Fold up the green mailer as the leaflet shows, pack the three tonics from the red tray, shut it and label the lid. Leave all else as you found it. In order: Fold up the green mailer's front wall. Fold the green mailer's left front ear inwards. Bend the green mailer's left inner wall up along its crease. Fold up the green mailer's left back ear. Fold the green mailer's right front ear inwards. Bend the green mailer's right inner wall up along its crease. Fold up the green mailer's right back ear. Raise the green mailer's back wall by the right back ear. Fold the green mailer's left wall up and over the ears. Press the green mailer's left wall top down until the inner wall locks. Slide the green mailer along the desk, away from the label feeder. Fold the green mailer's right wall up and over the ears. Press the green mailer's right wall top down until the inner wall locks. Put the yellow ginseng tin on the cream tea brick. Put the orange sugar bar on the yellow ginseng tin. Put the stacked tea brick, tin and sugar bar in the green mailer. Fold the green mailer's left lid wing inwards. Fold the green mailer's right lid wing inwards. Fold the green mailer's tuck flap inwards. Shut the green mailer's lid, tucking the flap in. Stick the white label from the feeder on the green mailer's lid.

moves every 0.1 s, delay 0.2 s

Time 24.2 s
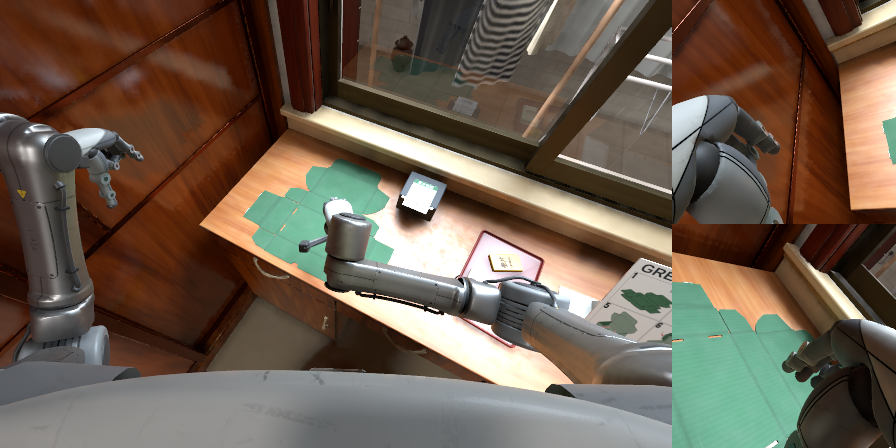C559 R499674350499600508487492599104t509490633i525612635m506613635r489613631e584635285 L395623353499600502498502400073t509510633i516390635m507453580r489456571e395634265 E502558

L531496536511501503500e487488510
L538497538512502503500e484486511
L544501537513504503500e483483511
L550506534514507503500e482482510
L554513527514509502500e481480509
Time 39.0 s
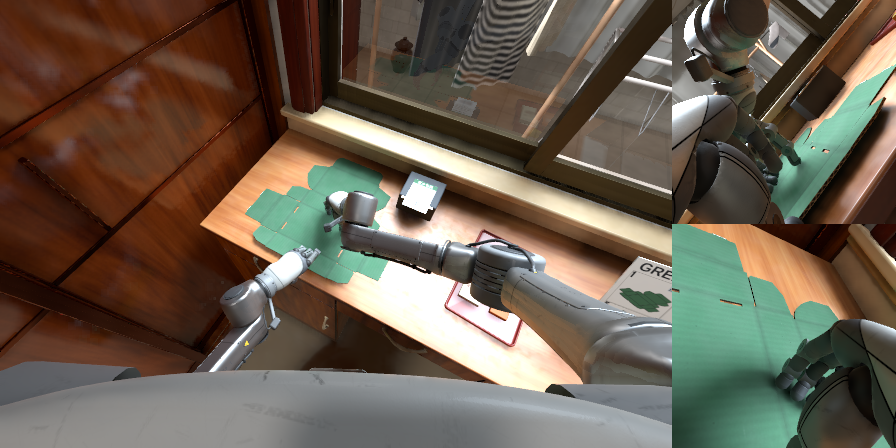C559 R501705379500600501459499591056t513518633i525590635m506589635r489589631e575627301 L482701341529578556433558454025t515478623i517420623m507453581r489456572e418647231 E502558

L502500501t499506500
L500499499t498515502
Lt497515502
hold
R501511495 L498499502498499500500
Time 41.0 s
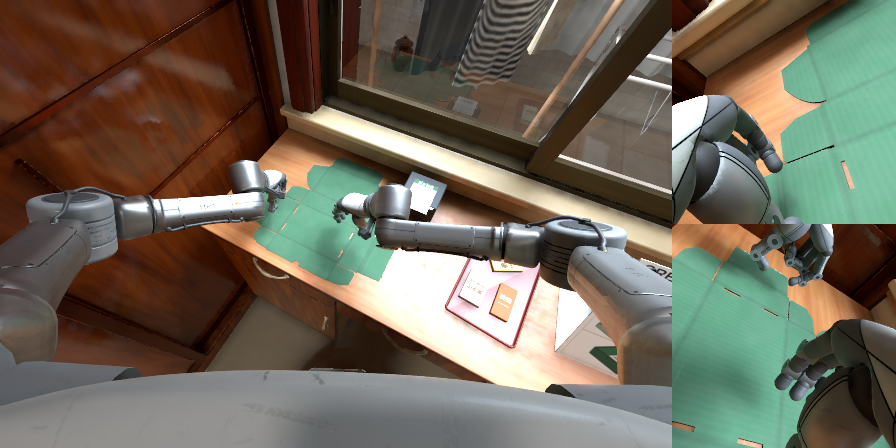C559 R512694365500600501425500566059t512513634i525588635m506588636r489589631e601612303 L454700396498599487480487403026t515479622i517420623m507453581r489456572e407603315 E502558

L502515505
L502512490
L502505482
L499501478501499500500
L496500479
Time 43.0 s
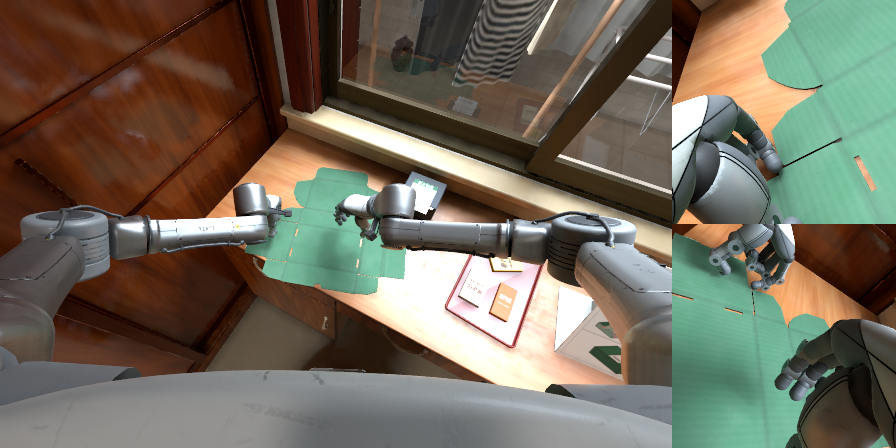C559 R512694364500600500424500565059t512513634i525588635m506588636r489589631e601612304 L455707371499598480498480402026t515479622i517420623m507453581r489456572e396611302 E502558

L510497485500498500500
L505485491504500500500
L500473498507503500500
L498478501
L499491501502501500500
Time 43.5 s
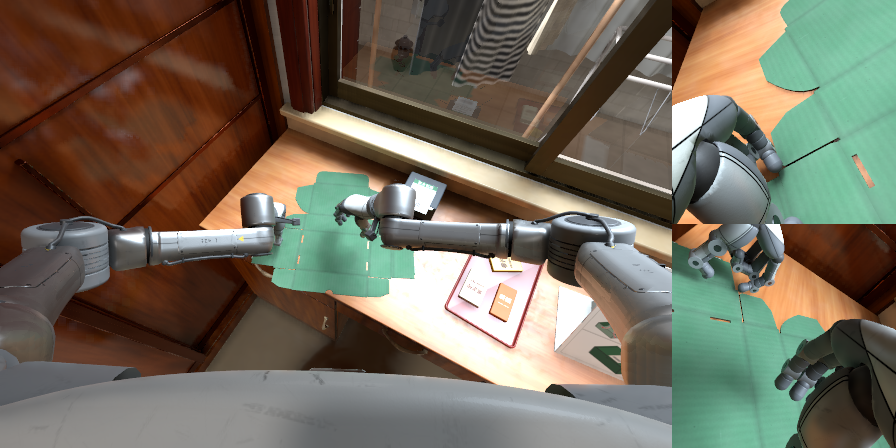C559 R512694364500600500424500565059t512513634i525588635m506588636r489589631e601612304 L458703365500599483501483401026t515479622i517420623m507453581r489456572e392612299 E502558

hold
hold
hold
L500498499
R499499499
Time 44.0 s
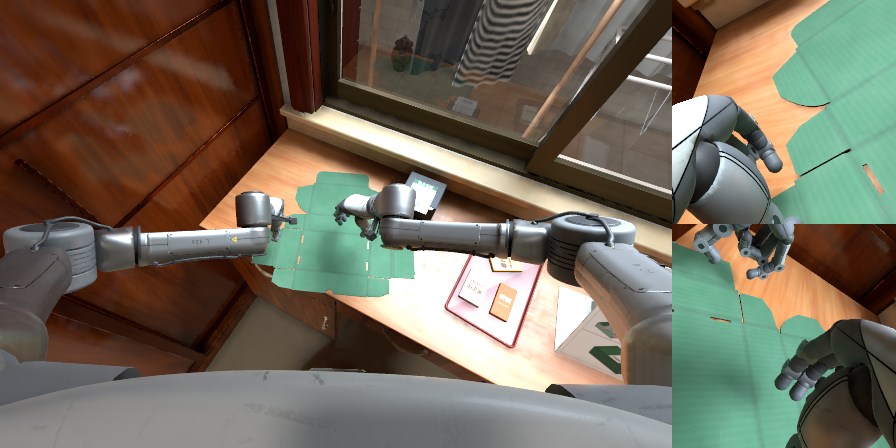C559 R512694364500600500424500565059t512513634i525588635m506588636r489589631e601612304 L458700366500599486499486401026t515479622i517420623m507453581r489456572e391611299 E502558

R498499499
hold
hold
hold
R499508498500501500500 L510496475509507499500e491507484
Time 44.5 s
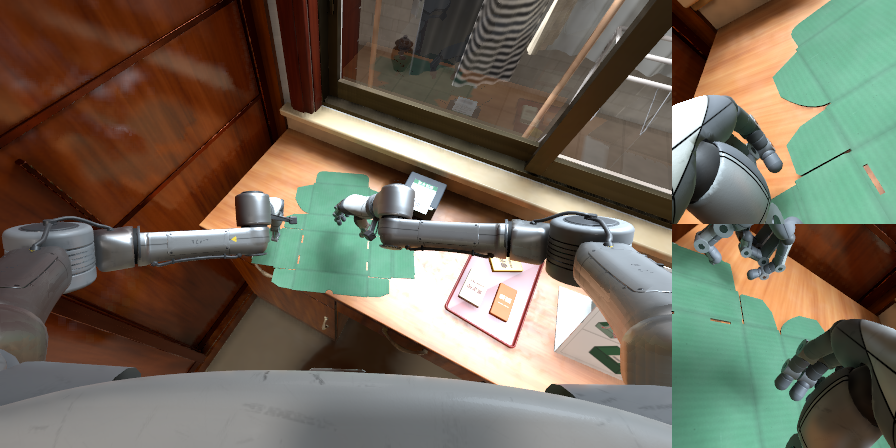C559 R512694365500600500424500565059t512513634i525588635m506588636r489589631e601612304 L458699366500599486499486401026t515479622i517420623m507453581r489456572e391611299 E502558

R497516497500503500500 L520493451517514499500e482516465
R495519495500504500500 L524493437521516499500e483523454
R495517496501503500500 L525495437521514498500e491526453
R497516498 L528501440518509498500e501530453
R500514500 L530508443516504498500e512534455
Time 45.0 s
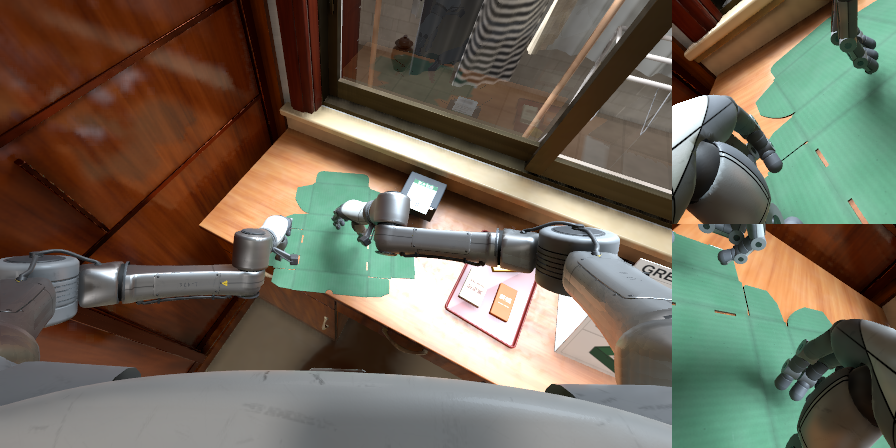C559 R510701364500600500427500568059t512513634i525588635m506588636r489589631e597618301 L467696346500599513480513403026t515479622i517420623m507453581r489456572e385619283 E502558

R501513500 L527515450515501498500e518532458
R501511499 L521520458515500498500e519527465
R502511498 L513526474511500498500
Rm500502500 L505529491507500499500
Rt500502500m500502501 L502520506
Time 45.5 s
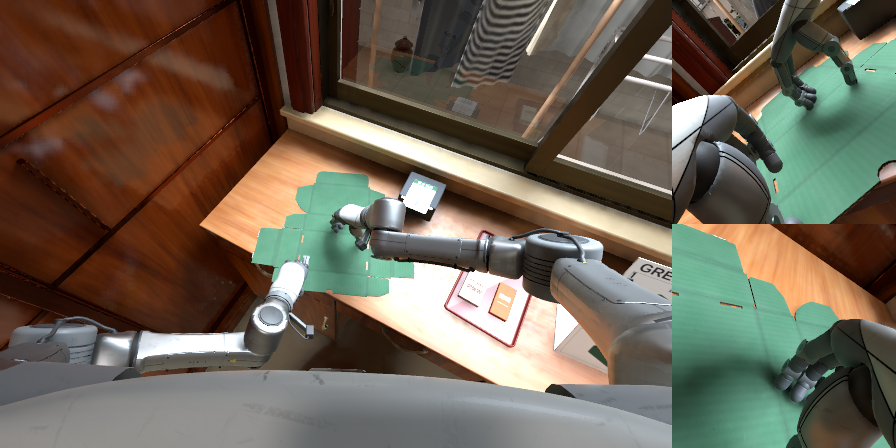C559 R509705366500600500427500568060t512512634i525588635m506587635r489589631e593620302 L479706326504592539478539411026t515479622i517420623m507453581r489456572e393633265 E502558

Rm501503501 L502507512
Ri500500501 L502496511
R503511497500501500500t501504500m501504501 L501491508
Ri499501501m501505501 L500486506498500500500
Rt501505500m500505501 L501483506496500500500e493493510
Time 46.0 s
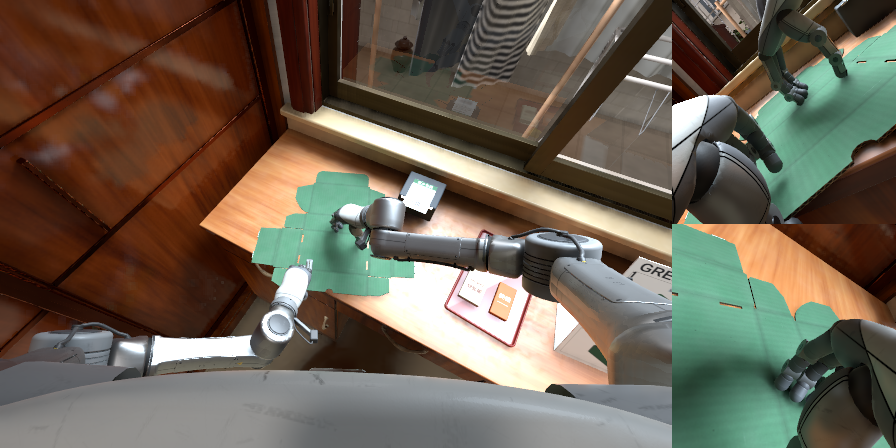C559 R509705365500600500428500569060t512511634i525588635m507587635r489589631e593620302 L479708329504591541478540411028t515480622i517420623m507453581r489456572e396635266 E502558

L502481509495500501500t501497500
L504481513493500501500t501496499
Rt501505500 L508481516492500501500t501494499
L510482519492500501500
L512486522492499499500t502491498
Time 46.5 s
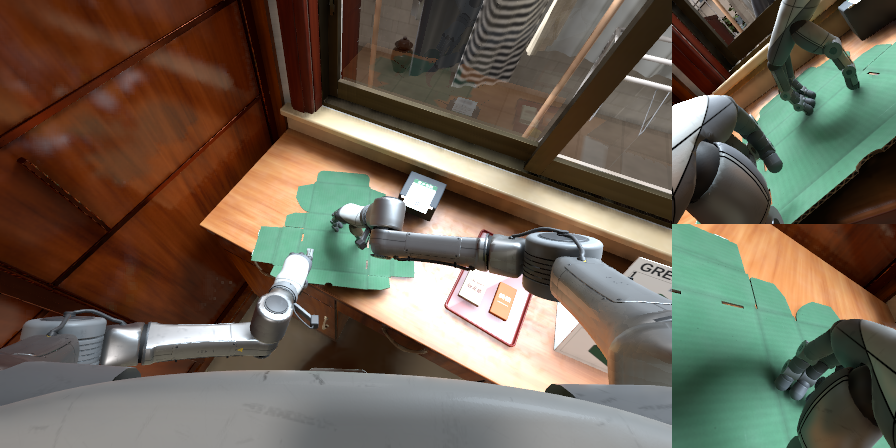C559 R510704366501600500427500569061t512512634i525588636m507589635r489589631e594619302 L481699334503595531477531408031t514484623i517420623m507453581r489456572e394631272 E502558

L513491525490497498500t502490498e511494526
Rt501506501 L515497527490499499500t502490498e515493531
Rm500502501 L517504529490502501500t502490499e518492534
L514510529490504503500
L510513528490504503500
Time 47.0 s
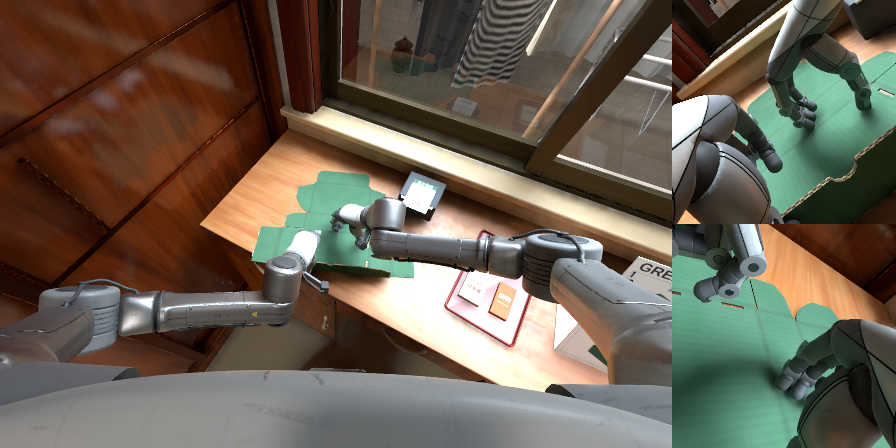C559 R509705366500600501428499569060t512513634i524589636m506589635r489589631e594620302 L487697346504599515478516404028t515481622i517420623m507453581r489456572e399628285 E502558

Rt501506500 L505516523491503502500t501492499
Ri501500500m500501501 L503516518492502502500
Ri501499500 L501514512495501502500
Lt502485501
Rm500499501 Lt503483501
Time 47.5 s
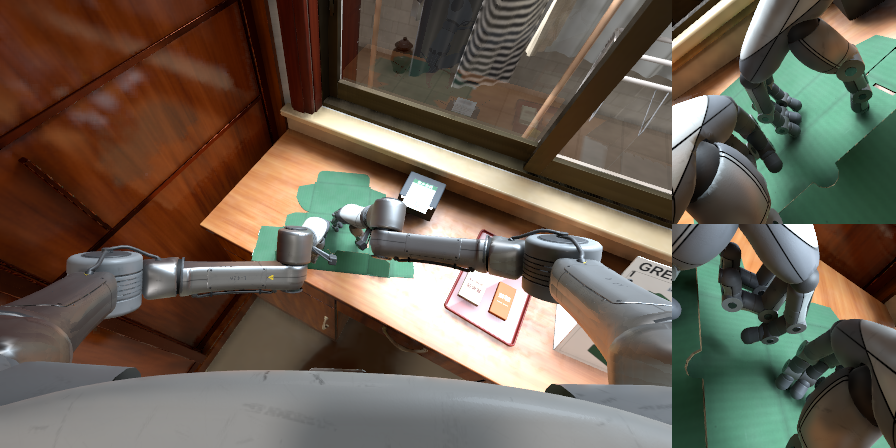C558 R510705367500600501427499569060t513514634i525590636m506590635r489589631e593620303 L489703355500600500473500404033t514486620i517420623m507453581r489456572e406625298 E502558

Lt503480502
Ri500498500 Lt503479502
Rm500498501 Lt504478501
Lt504476501
Ri500497499 Lt504476500
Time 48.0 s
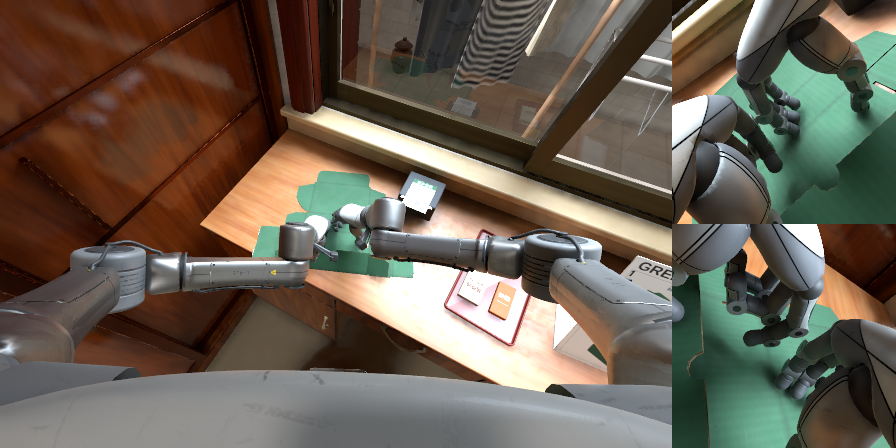C558 R509705367500600501427499569060t513514634i525589636m506590635r489589631e593620303 L490702355499600499473498404033t514486622i517420623m507453581r489456572e406624298 E502558

Lt504476500
Rm501497500
Rt501505499i500501500 Lt504476499
hold
Ri500502501m500496501
Rt501505500 Lt504475498
Ri500502501m500495501
hold
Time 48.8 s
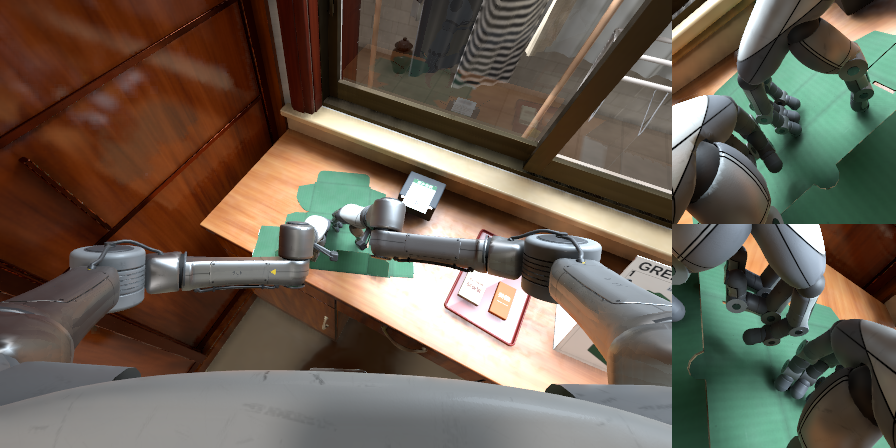C558 R510705367500600501428499569059t513513633i525587635m506590635r489589631e593620303 L489702355499600498473498404032t514484623i517420623m507453581r489456572e406624299 E502558

Ri500503500 L499509505503500498500t504475498
Ri500504500m501495500 L498500500507499497500t505474497
Rt501504501m501494500 L498489493511499496500e488507481
L498484484513498496500e485509476
L496484477512497497500t502489497
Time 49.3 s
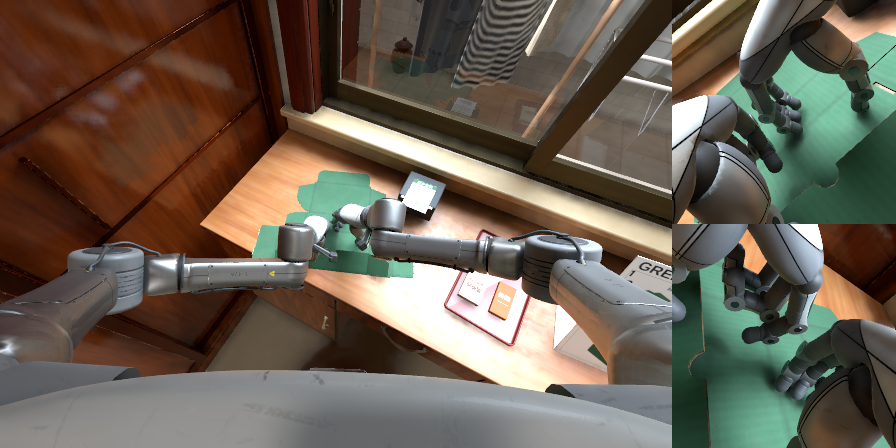C559 R509705366500600501428499569059t512513633i524587635m506589635r489589631e593620302 L489701353500600503474503404022t515475623i517420623m507453581r489456572e403625294 E502558

Ri501505500 L495490471510496497500t500500499
Rt501506500 L496493473507497498500t499506501
Rm500498501 L498490483499498500500t498511503
L500485494492499502500t498513503e497491512
L501488499492500502500t498513502e499490516
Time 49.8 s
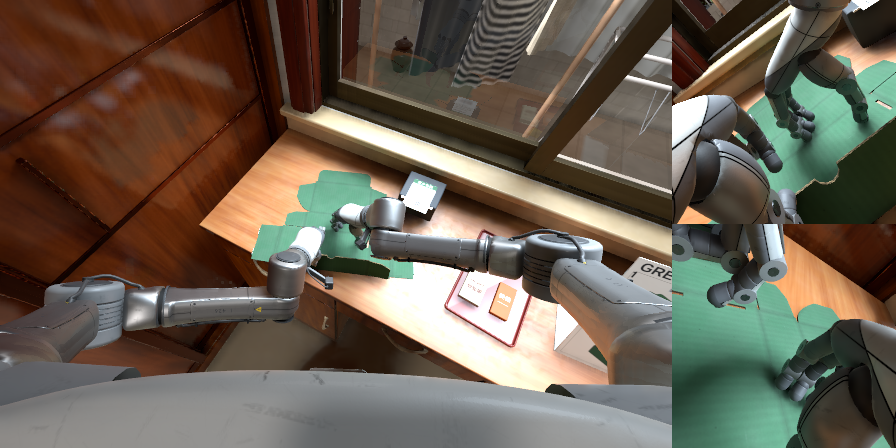C559 R509704366500600501428500569060t512513634i525590635m507587635r489589631e594620302 L488693342504598519479519404009t518462619i517420623m507453581r489456572e398629282 E502558

Ri500500501 L500495500t498510501e500495508
Ri500499501 Lt499507500e501499501
Rm500499501
Rt501506500i499498500
R502508496t501505500i499500499m500497500r500498500 L500500500499499500500
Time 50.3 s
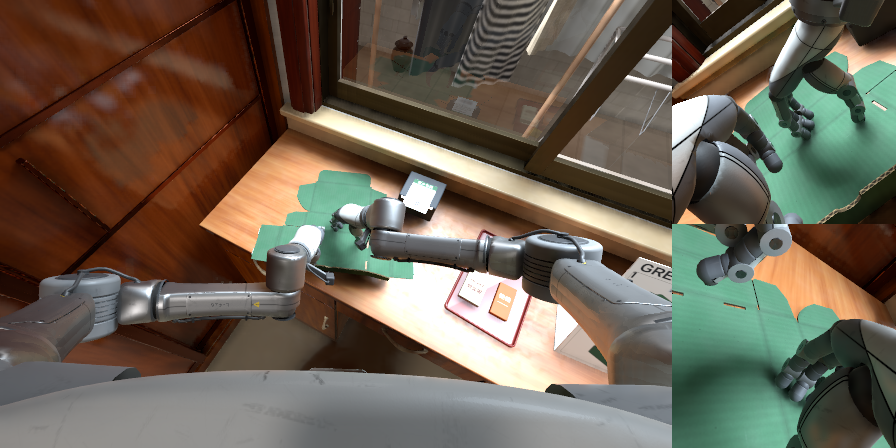C559 R509705365500600501428499569060t512513634i525591636m507587635r489589631e594620301 L487689341503599511479511403026t515478622i517420623m507453581r489456572e398627286 E502558

R503489492499503500500t501506500i500496499m500494500r500495500 L495499502498494499500
R503468484499507500500t501509500i500493500m500490500r500492500 L490497504497488498500
R502453473500515500500t501509500i500490500m500489500r500490500e522503482 L488496503496485498500
R503454461500521500500t502510500i500489500m500495500r500490500 L488495501496484498500
R502463460499525504500t500503500i500489500m500495500r500495500 L488495502497484498500
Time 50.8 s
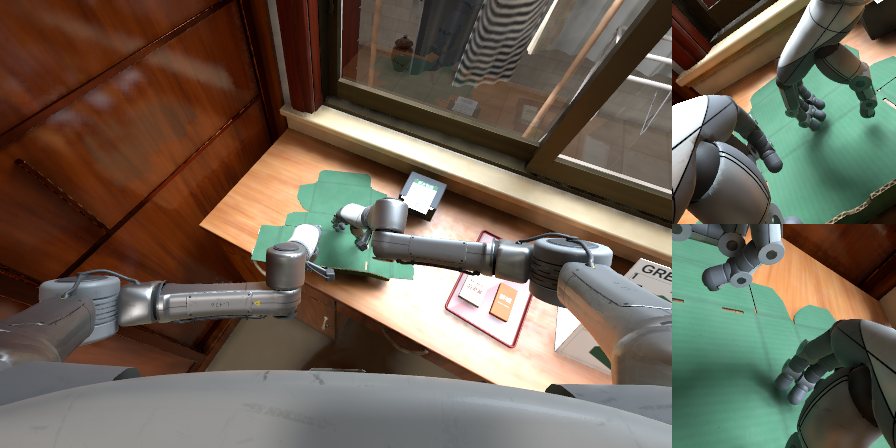C559 R510696360500600500433500574047t514520634i525586635m507580635r489583631e600620295 L485689341504600507490508401026t515479622i517420623m507453581r489456572e398628282 E502558

R501474466498525509500t500503500i500495500r500496500 L488497504497484498500
R499487473498525514500t500499500i500499500m500499500 L487498505496485498500e504503499
R498496477498525519500t501516496i499493498m500495498 L487497505496485498500e503502500
R497501478498525521500t500501500i500498500m500499500 L487496505496484498500e504503499
R496502478498525521500t500505499i500497499m500498499 L488496504496484498500
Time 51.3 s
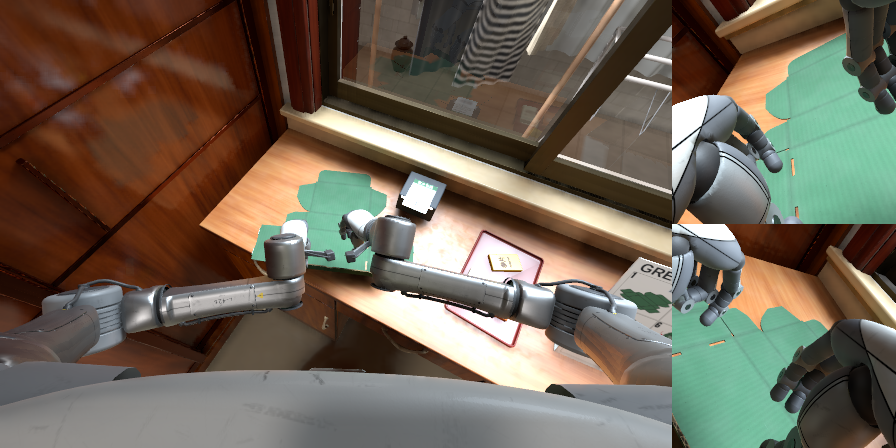C559 R510682344484599500471495596032t515526634i525575635m507574635r489574631e603633273 L478687344507600502519500402026t515479622i517420623m507453581r489456572e399630280 E502558

R496503478498524520500t499494502i501502501m500502501e481524441 L487497503496484498500
R494506480499521518500e478520446 L487497503496485498500
R491515488500514512500e477514464 L487498502497486498500
R488525497 L486499500497486498500
R486530501 L484503494498488498500
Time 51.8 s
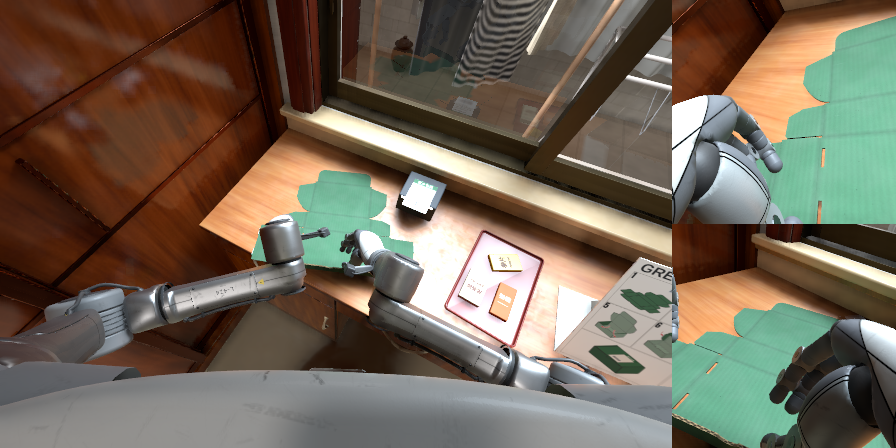C559 R506684334452588509512497599028t515529634i525573635m507573635r489574631e593644247 L471685346512599497545492411026t515479622i517420623m507453581r489456572e401632279 E502558

R487529501500500500500t500503500i500498500m500498500r500498500 L482506489499490498500
R492518499t501506500i500495500m500495500r500495500 L481507486500492497500
Rt501506500m500495500r500495500 L481508485499492497500
Rt501505500i500495500m500495500r500495500 L482508485499491497500e489500483
Rt501505500i500495500m500495500r500495500 L483508485499491498500
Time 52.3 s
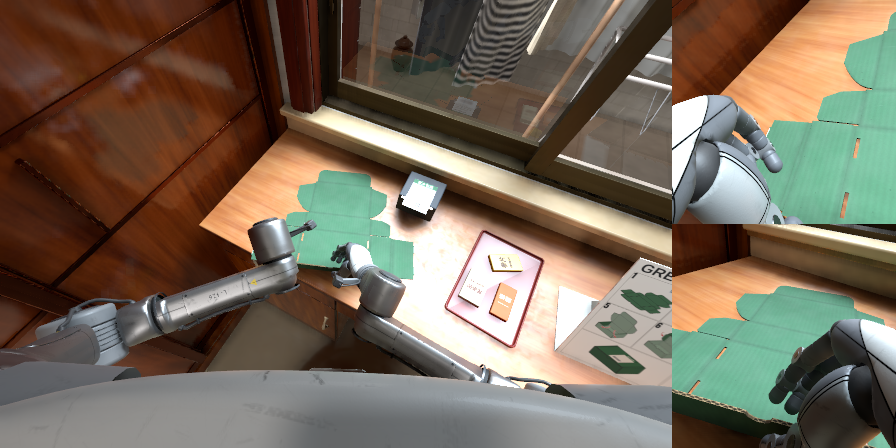C559 R501697335451587510515497599022t515532634i525570635m507570635r489571631e586647244 L463688341518598497561487422026t515479622i517420623m507453581r489456572e398634269 E502558

Rt501504500i500495500m500495500r500495500 L486510489500493498500
Rt501504500i500495500m500495500r500495500 L490513492500495498500
Rt501505500i500495500m500495500r500495500 L495515496
Ri500495500m500495500r500495500 L499517499
Rt501505500i500494500m500495500r500495500 L501518501
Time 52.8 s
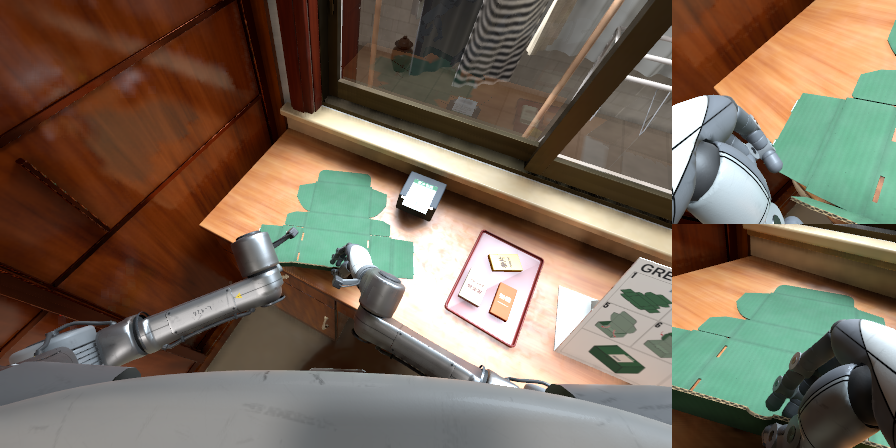C559 R501697335451587510515497599008t517538635i525563636m507563635r489563631e586647244 L456693336522597498570483430026t515479622i517420623m507453581r489456572e395635262 E502558

Rt500500499i499494500m500494500r500499500 L501518502
Rt502517494i498492497m500496498r500497499 L501518502e504502503
R500501499t504533484i496485492m499492495r500494498 L500517504
R500505499t506545474i496480487m499489492r500493497 L496510517499499501500
R500510499t506542475i496479488 L495503531498496501500
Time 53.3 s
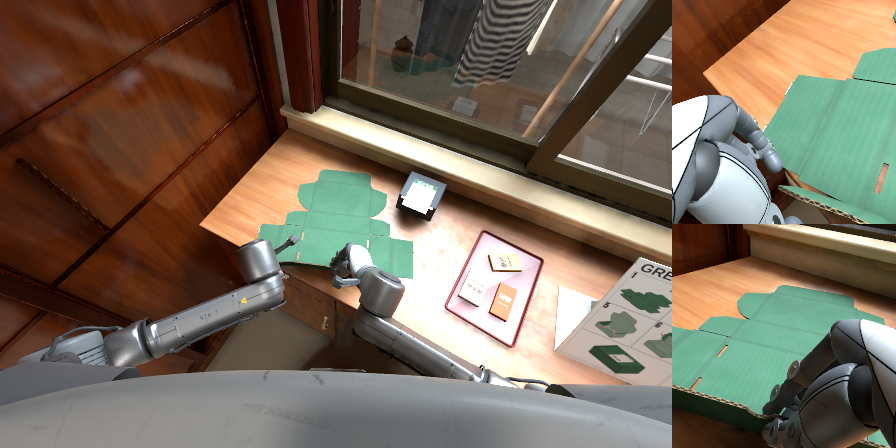C559 R501696335451587510515497599000t517541634i524555635m507558636r489559632e586647244 L456703337522598498570483430026t515479622i517420623m507453581r489456572e397636262 E502558

R501510499t505541476i497478488m499487493r500492497 L504500538497491501500e524500533
Rt506541476r500494497 L516500536495487502500
Rt506541476 L528499526493485503500
Rt506541476 L536499513493484503500t500499501
Rt506541476r500495498 L539499496495484503500
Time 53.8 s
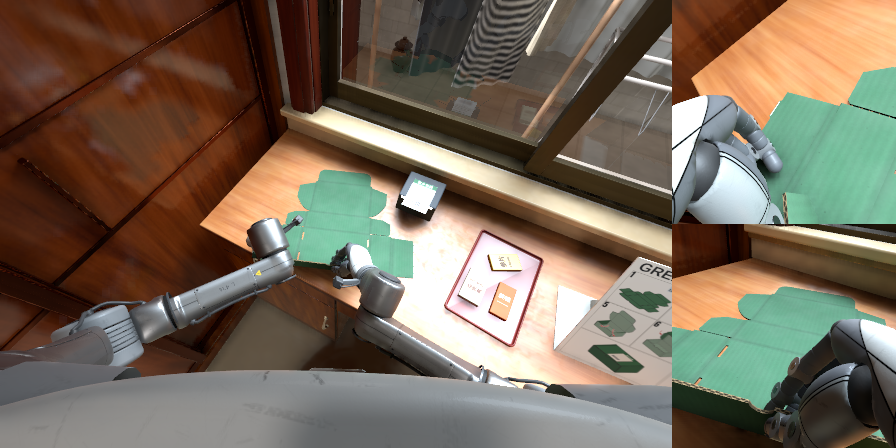C559 R501697336451586511514496599000t518544633i524556634m507558634r489559631e586647245 L458706354521598495579480442026t515479622i517420623m507453581r489456572e412638278 E502558

Rt506541476 L536499482496485502500e539509502
Rt506541476 L526499475498490501500t500501500
Rt506541476 L517499476499495501500
Rt506541476 L508500484
Rt506541476 L502498496t500501500
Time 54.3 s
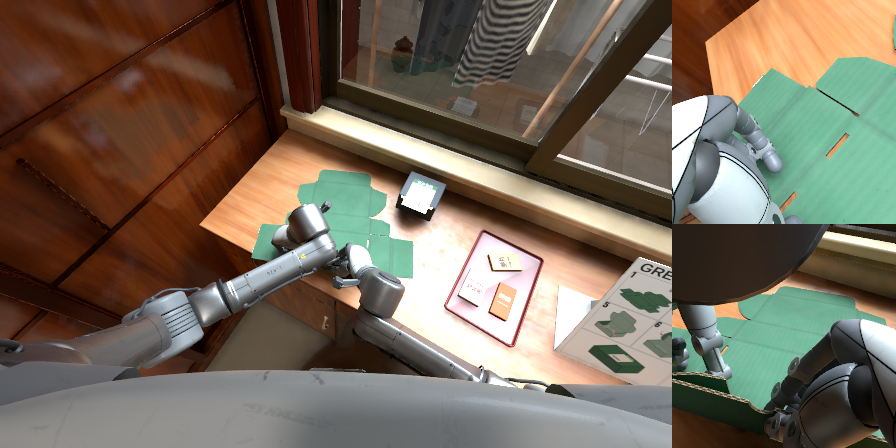C559 R500697336450586511514496599000t518544633i524556634m507558634r489559631e585647245 L474705348520598493591479463025t515478623i517420623m507453581r489456572e428642278 E502558

Rt506541476 L495491511500503500500t499504500
Rt506542476 L489481524501505500500t499505500
Rt506541476 L483471525501507500500e482488518
Rt506541476 L482467518501507500500t500501500e478489514
Rt506541476 L488476509t500499500
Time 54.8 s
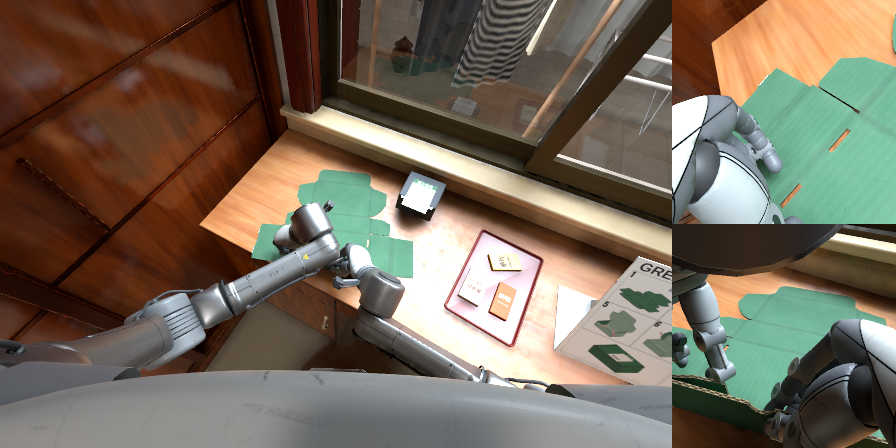C559 R500697336450586511514496599000t517544633i524556634m507558634r489559631e585647245 L472700352519598492589479460027t515480622i517420623m507453581r489456572e425639283 E502558

Rt506541476 L495490503500502500500
Rt506541476
Rt506541476
Rt506541476
Rt506541476
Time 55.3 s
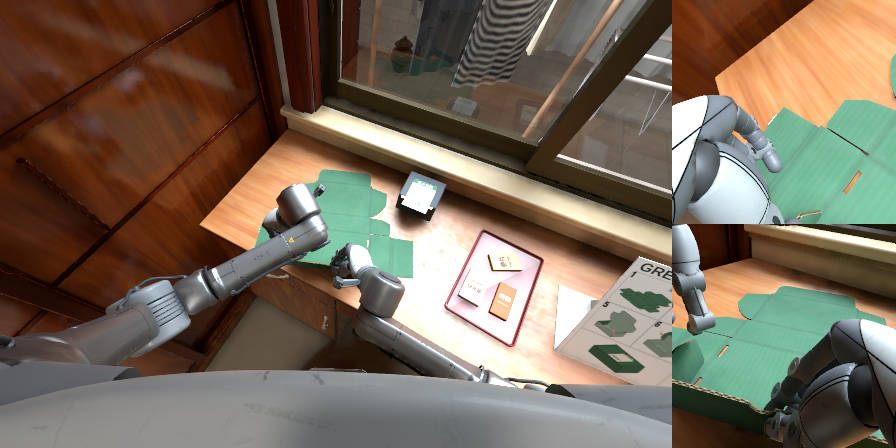C559 R500697336450586511514496599000t517544633i524556634m507558634r489559631e585647245 L468692356519598491587480455027t515479622i517420623m507453581r489456572e421637284 E502558

Rt506541476
Rt505538480i496480490m499489495r500495498
R501508499t502518493i498491496m499495498r500498499 L495499499500500498500
R501507500t500499500i500500499m500499500r500501500 L488498497500501497500
R500505501i500501500m500501500 L482497496500501496500
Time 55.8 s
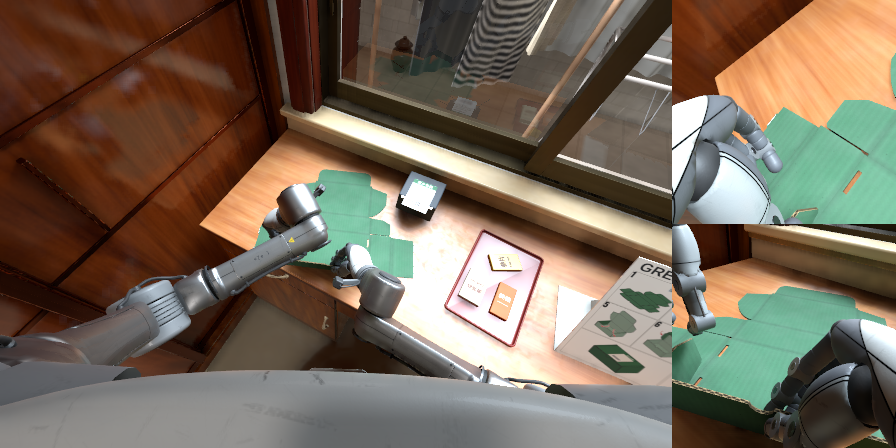C559 R500697335450586511514496599000t517544634i524556634m507558635r489559631e585647245 L468692356519598491587479455027t515479622i517420623m507453581r489456572e420637284 E502558

R500503501r500501500 L481497495500501495500
R500498501500500500500t500501499i500501500m500502499r500501500 L481496495500501495500
R501495501i500501500m500501500r500501500 L482496495500501495500
R506485499t500497499i500505500m500505500r500504500e511496507 L482496495500501496500e480495492
R512471498t500498500m500502501r500503500 L481496495500501496500
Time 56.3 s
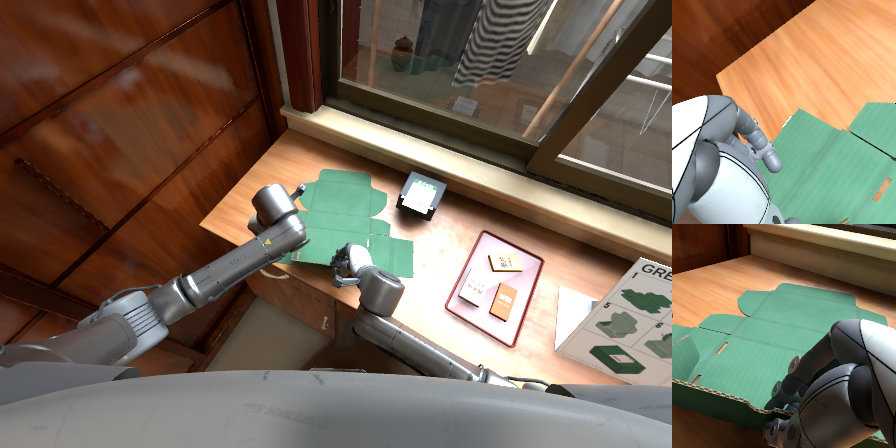C559 R501697336451587510515497599002t517541634i525558634m507560634r489561631e586647245 L459691353527596491584472453027t515479622i517420623m507453581r489456572e410637277 E502558

R510468501501494497500t499494500i500507500m500505500r500505500 L482496495500501495500
R502475505502485493500t499493501i500508501m500507501r500507500 L483497495500501495500
R492484511504475489500t498490501i500510501m500510500r500510501 L483501495499501497500
R485492515505467486500t498489501i500511501m500512501r500512501e523471572 L486506495500501498500
R481496517506463484500t498489500i500512500m500512500r500512500e516463581 L488510494
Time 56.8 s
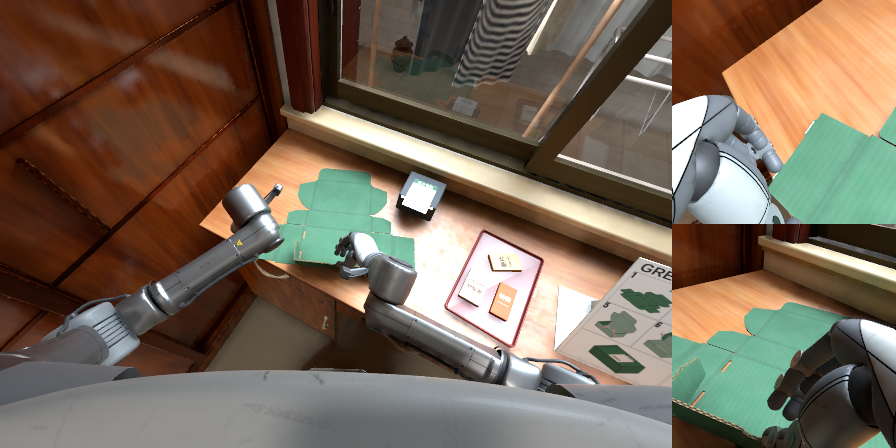C559 R503685338457590505495493600020t516532634i524569635m507569635r489570631e597641258 L449689351534593490580465452027t515479622i517420623m507453581r489456572e401635272 E502558

R480496517507463483500t498489500i500512500m500512500r500512500e507458583 L489512493
R480496516507463483500t498489500i500512500m500511500r500511500e498453581 L489512492500500500500
R480496515506463483500t499491500i500509500m500508500r500508500e488449578 L489513491
R477497517505466485500r500504500 L490513492
R472498519504471487500 L490514493
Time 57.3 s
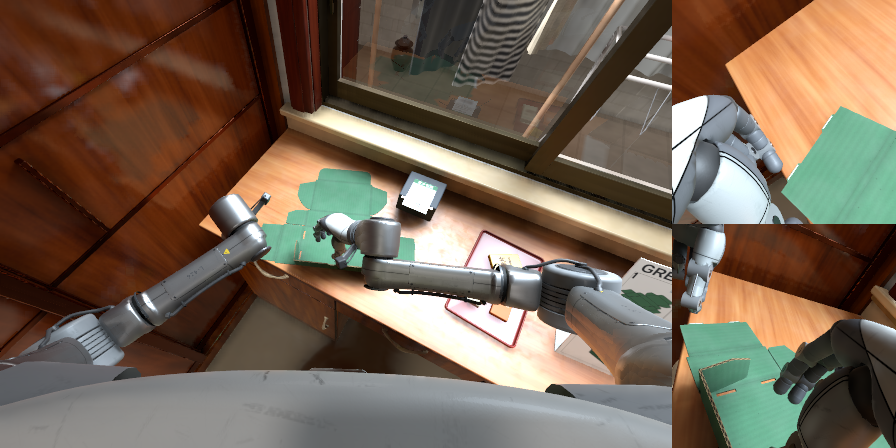C559 R493684345487599498433493574054t513516634i525587635m507587635r488588632e598620297 L444696347535593490580464452027t515479622i517420623m507453581r489456572e397635266 E502558

R465501525503481492500 L490514493
R457504530 L490513493
R463513524 L493508495
R477524514500500500500 L497503497
R491534506
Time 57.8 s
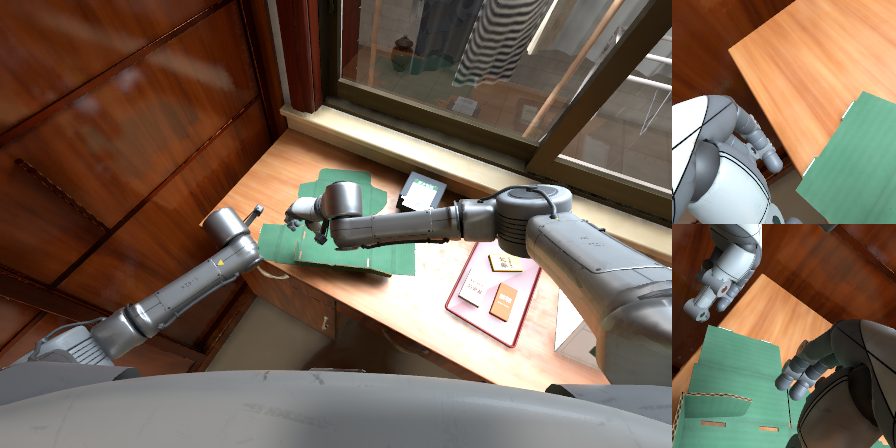C559 R476687358500600500414500552059t513514634i525589635m507588635r488589631e577608316 L439703344535593490580464452027t515479622i517420623m507453581r489456572e396635261 E502558

R498539501
R501533499
R501521498
R501513499 L500499499
R500511499
